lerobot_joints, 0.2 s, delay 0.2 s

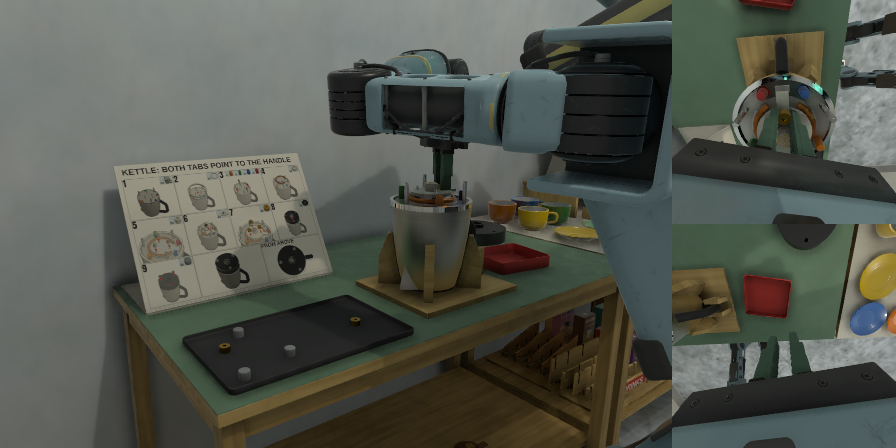R joints 129 69 -80 122 -74 106 -125, 393 -329 297, -1 0 -100, 1 -100 0, 16. L joints 118 9 -82 94 93 -97 -31, 448 -29 223, -1 0 -100, -89 45 1, 16. Torso joints 405. Base. Camera -159 874 395, 69 -68 -23, -70 -71 0
{"right_j1.pos": 129.3, "right_j2.pos": 69.3, "right_j3.pos": -79.9, "right_j4.pos": 121.8, "right_j5.pos": -73.7, "right_j6.pos": 106.3, "right_j7.pos": -125.1, "right_grip.pos": 14, "left_j1.pos": 118.4, "left_j2.pos": 8.8, "left_j3.pos": -82.5, "left_j4.pos": 94.0, "left_j5.pos": 92.9, "left_j6.pos": -97.5, "left_j7.pos": -31.4, "left_grip.pos": 15, "t1.pos": 404.7, "forward.pos": 0.0, "left.pos": 0.0, "turn_left.pos": 0.0}

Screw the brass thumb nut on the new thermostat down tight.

{"right_j1.pos": 129.4, "right_j2.pos": 69.3, "right_j3.pos": -79.9, "right_j4.pos": 121.8, "right_j5.pos": -73.6, "right_j6.pos": 106.4, "right_j7.pos": -125.0, "right_grip.pos": 14, "left_j1.pos": 118.7, "left_j2.pos": 8.8, "left_j3.pos": -82.6, "left_j4.pos": 94.1, "left_j5.pos": 93.1, "left_j6.pos": -97.4, "left_j7.pos": -40.5, "left_grip.pos": 28, "t1.pos": 404.1, "forward.pos": -0.1, "left.pos": 0.0, "turn_left.pos": 0.0}
